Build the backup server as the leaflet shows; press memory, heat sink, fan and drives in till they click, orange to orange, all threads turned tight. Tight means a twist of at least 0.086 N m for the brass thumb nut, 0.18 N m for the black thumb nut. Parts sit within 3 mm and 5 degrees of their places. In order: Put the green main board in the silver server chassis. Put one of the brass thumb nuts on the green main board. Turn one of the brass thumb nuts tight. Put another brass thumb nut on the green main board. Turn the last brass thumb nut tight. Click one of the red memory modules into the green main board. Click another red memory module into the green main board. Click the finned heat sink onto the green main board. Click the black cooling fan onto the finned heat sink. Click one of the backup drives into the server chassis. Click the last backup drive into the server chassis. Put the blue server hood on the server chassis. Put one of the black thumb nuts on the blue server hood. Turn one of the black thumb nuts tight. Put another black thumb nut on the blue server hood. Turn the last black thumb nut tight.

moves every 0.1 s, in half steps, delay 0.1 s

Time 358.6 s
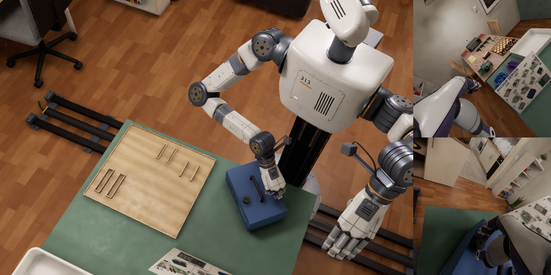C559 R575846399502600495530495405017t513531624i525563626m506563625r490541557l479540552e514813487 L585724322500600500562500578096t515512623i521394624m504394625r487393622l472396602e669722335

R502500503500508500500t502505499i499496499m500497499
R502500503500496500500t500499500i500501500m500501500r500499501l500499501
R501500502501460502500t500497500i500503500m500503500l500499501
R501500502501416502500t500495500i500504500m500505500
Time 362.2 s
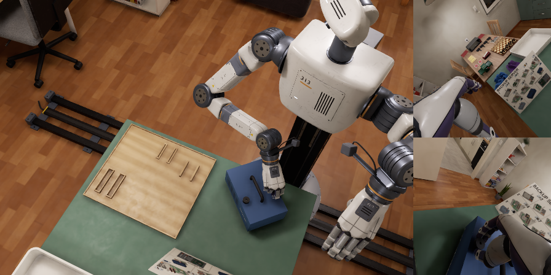C559 R575846399501600494526494404020t514530624i524565626m506564626r490541557l478541552e511811485 L585724322500600500562500578096t515512623i521394624m504394625r487393622l472396602e669722335

R499500498502394499500t500497500
R498498497502398499500i500502500m500502500e439416416
R498498497502400499500i500502500l501500501
R501498497502398499500t501500500i500501500m500501500r500500503l501499502
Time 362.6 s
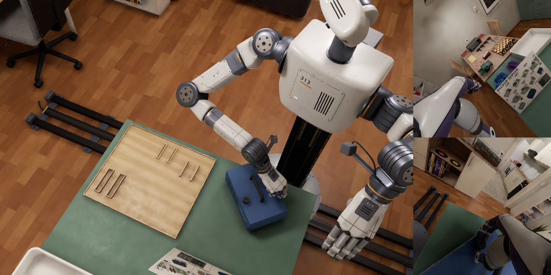C559 R575847399503600497586496450028t514526624i524569626m506568625r490540558l478540552e494791467 L585724322500600500562500578096t515512623i521394624m504394625r487393622l472396602e669722335

R500498496502394499500t501499500r500499504l501499505e511468407
R501498497501386497500i500499500
R502498496501378497500
R505498497502376499500r500500502l500500502
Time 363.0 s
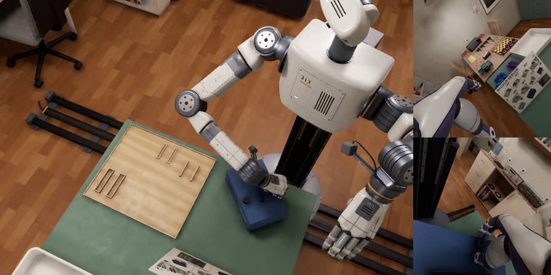C559 R574846399505600500597495524029t514525624i524569625m506569625r490539562l479539557e499786447 L585724322500600500562500578096t515512623i521394624m504394625r487393622l472396602e669722335

R505498497503376501500r500500502l500500502
R503500498501378502500r500500502e575472395
R503498498501398502500r500500502
R502498499501444502500l500500501
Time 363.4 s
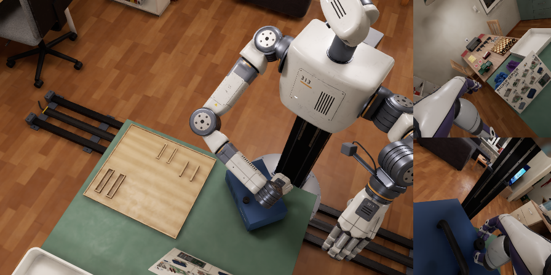C559 R575846398503600504546496589029t514525624i524569625m506569625r490539564l478539559e513781427 L585724322500600500562500578096t515512623i521394624m504394625r487393622l472396602e669722335

Rr500501501
Rr500501501
hold
Rt501503501i500495500m500495500
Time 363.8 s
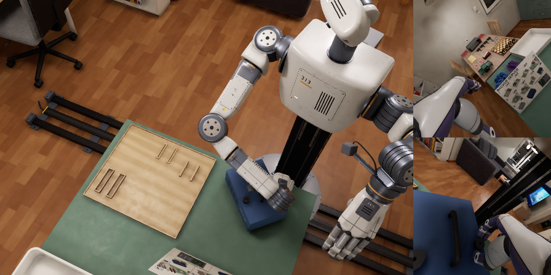C559 R575846398501600504532495595029t514525624i524569625m506569625r490540566l478539560e515781426 L585724322500600500562500578096t515512623i521394624m504394625r487393622l472396602e669722335

R500500500500498500500
Rt500504500i500495500
Rt500505500i500495500m500495500
R500500500502506499500t500505500i500499500m500495500
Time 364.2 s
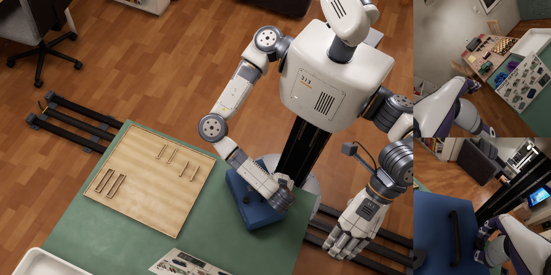C559 R575846398501600505531495595021t515528625i524565626m506564625r490540566l478539560e515781426 L585724322500600500562500578096t515512623i521394624m504394625r487393622l472396602e669722335

R498500501500544500500t500501500i500498500m501500500
R497502499500588500500t501507498i499496499m500498499r500500499l501500499e444518565
R497502502500614500500t502513496i499492498m500495497r500500497l501500497
R496500505500622500500t503517494i498490497m499491496
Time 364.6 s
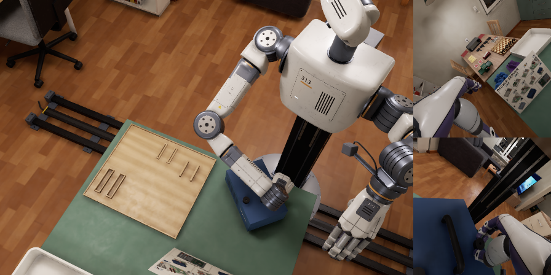C559 R575846398503600504566495575019t514530624i524564626m506563626r490540565l479539559e506784436 L586724322500600500562500578096t515512623i521394624m504394625r487393622l472396602e669722335

R496500505500624500500r500500497e435518613
R498500504499622498500t504517495i498489497m500490497r500500497l501500498
R500500504499616498500m500490496l501500498e465522611
R500500504499608498500r500500497l500500498e488540607
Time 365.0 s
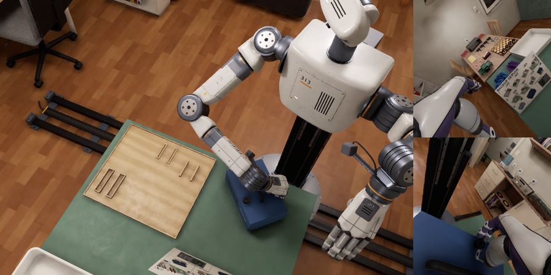C559 R575846398504600500600496499017t514531624i524563626m506562625r490540562l479539556e495788458 L585724322500600500562500578096t515512623i521394624m504394625r487393622l472396602e669722335

R499500506499602498500r500500497l500500498
R502500506498600501500e526560592
R503500505498602501500r500501498l500501498
R503500505498606501500
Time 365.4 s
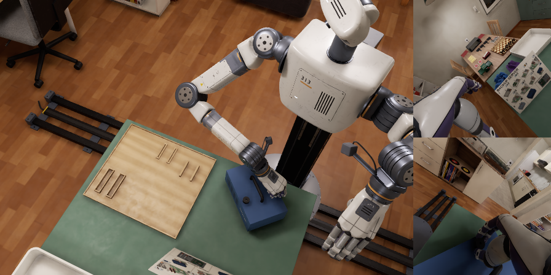C559 R575846399503600497574496433017t514531624i524563626m506562625r491540559l479539554e499800477 L585724321500600500562500578096t515512623i521394624m504394625r487393622l472396602e669722335

R503500505500606500500
R502498503500574500500t505517495r499501499l500501498
Rt504513496i499491497m500493497l500501499
R501500502498506501500t501505499i499497499m500497499r500500499l500500499
